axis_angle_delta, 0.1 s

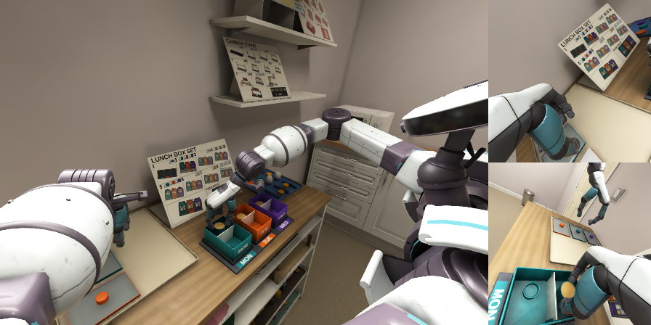R 657 109 81, -2 -1 -100, 46 89 -2, 20, tips 22 31 154, 22 88 155, 9 55 79. L 755 410 155, 0 0 -100, -92 39 0, 43, tips 22 -26 153, 34 -90 155, 9 -90 154. Base. Camera 178 552 628, 60 -69 -41, -73 -68 7

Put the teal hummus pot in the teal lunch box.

right position: 0.0 0.0 -1.4; rotation: 0.01 -0.92 -0.39 0.1; gripper: 0.5; thumb: 0.0 0.6 -0.1; index: 0.1 -0.8 -0.1; middle: 0.0 0.0 0.0
left position: 0.0 0.0 0.0; gripper: 4.4; thumb: 0.0 0.0 0.0; index: 0.0 0.0 -0.1
base: 0.0 0.0 0.0
